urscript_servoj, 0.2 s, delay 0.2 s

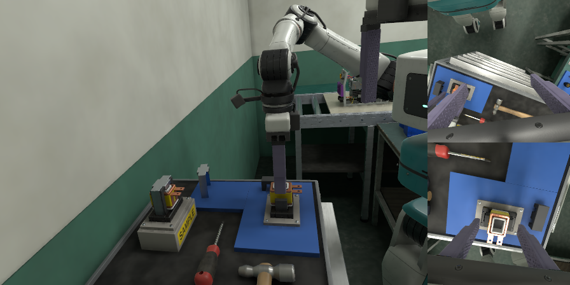R joints 130 22 -124 92 -53 75 82, 470 -116 87, 1 -1 -100, -47 -88 0, 77. L joints 151 22 -111 88 -36 99 -121, 362 91 287, 0 0 -100, 0 100 0, 128. Torso joints 379. Base. Camera 755 446 429, -22 -91 -35, -95 28 -12
servoj([2.2700, 0.3844, -2.1714, 1.6123, -0.9295, 1.3087, 1.4322]) # right
rq_move(102) # right
servoj([2.6269, 0.3758, -1.9434, 1.5285, -0.6207, 1.7235, -2.1061]) # left
rq_move(0) # left
set_torso([0.379])
set_base([0.000, 0.000, 0.0000])

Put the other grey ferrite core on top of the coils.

servoj([2.2754, 0.5354, -2.0487, 1.6457, -0.9883, 1.4711, 0.8299]) # right
servoj([2.6260, 0.3752, -1.9436, 1.5272, -0.6210, 1.7237, -2.1068]) # left
set_base([0.000, 0.000, -0.0001])
